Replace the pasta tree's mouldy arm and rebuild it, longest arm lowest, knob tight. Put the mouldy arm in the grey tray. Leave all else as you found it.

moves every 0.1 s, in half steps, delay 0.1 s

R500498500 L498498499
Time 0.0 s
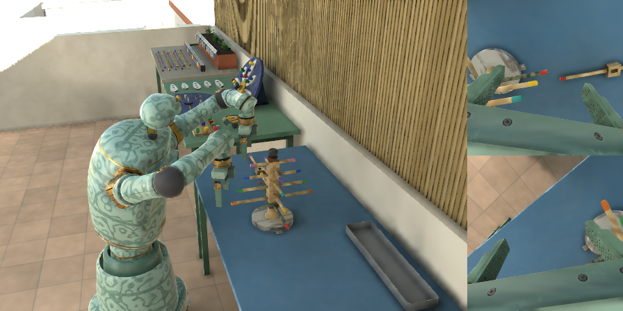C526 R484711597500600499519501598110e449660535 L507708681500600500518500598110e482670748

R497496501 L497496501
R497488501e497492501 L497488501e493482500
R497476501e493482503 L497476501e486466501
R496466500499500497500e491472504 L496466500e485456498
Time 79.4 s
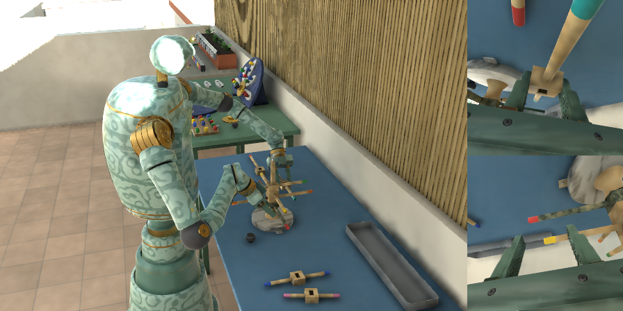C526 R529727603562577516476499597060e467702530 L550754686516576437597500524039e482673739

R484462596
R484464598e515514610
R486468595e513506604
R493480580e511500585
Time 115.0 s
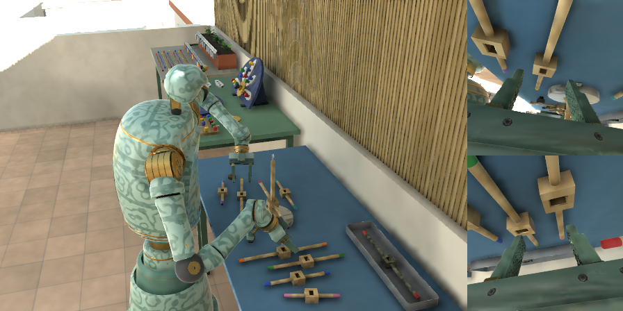C526 R547750577563576516476500597060e460728523 L501750692498576436600500498061e452667761

Re485462505 Le500494496
Re487462506 Le501492494
Re487462506 Le501492494
Re489462507 Le502492492
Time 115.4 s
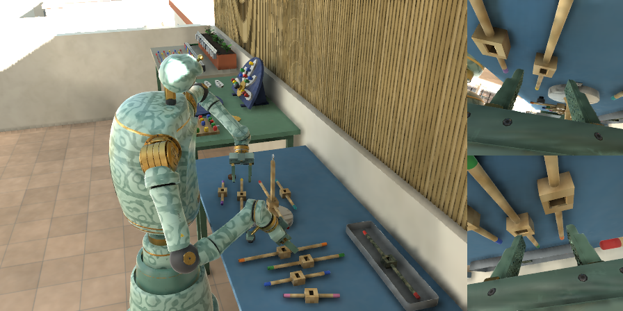C526 R547750577563576516475500597060e456720524 L501750692498577436600500498061e453666760

Re489462507 Le501490491
Re490462508 L497498501e501490491
R498498499e493468507 Le501490491
Re496476507 Le501492494
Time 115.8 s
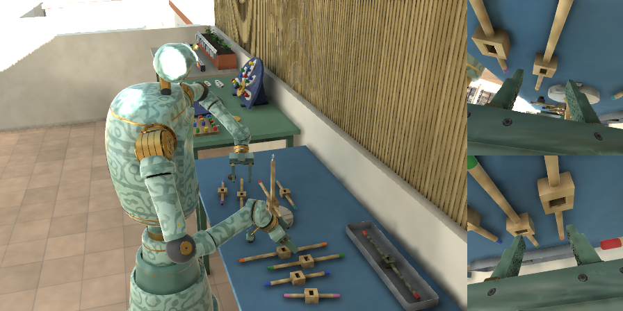C526 R547750577563576516475500597060e454712526 L501750692499577436600500498061e453664758

R499498502e497482505 Le500494496
Re498486503 L500498500
R498496499 L500496500
hold
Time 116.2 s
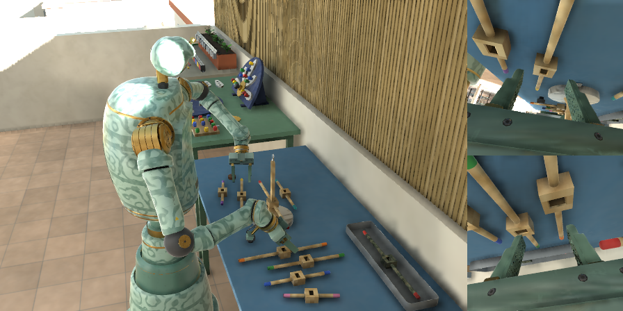C526 R547750577563576516475500597060e453707527 L501750692499577436600500498061e453663757

L500498500
hold
hold
R491500504500490500500
R480502506500480500500
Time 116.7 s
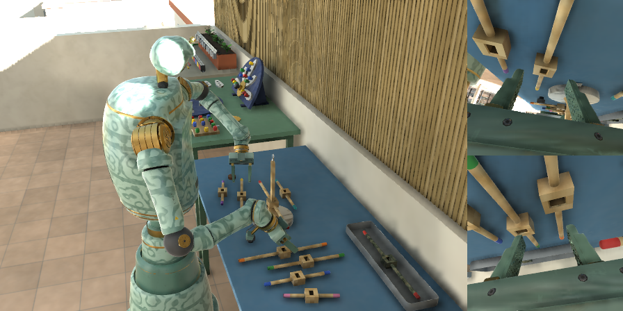C526 R547750577563576516475500597060e453707527 L501750692499577436600500498061e453663757

R467504508500474500500
R456506511502476501500
R451506507502492501500
R452506506499510502500
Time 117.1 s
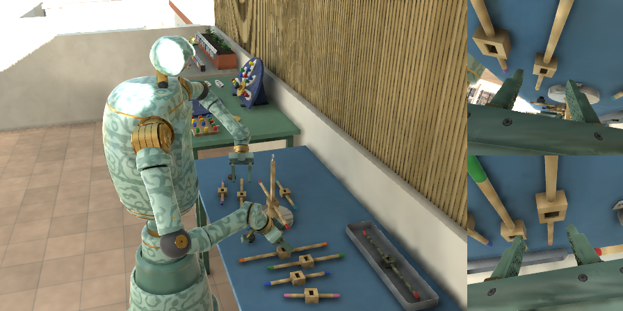C526 R541751579559576526460500592060e450704521 L501750692499577436600500498061e453663757

R462506505499522502500
R479508504500524500500
R504522505498518499500
R525536506
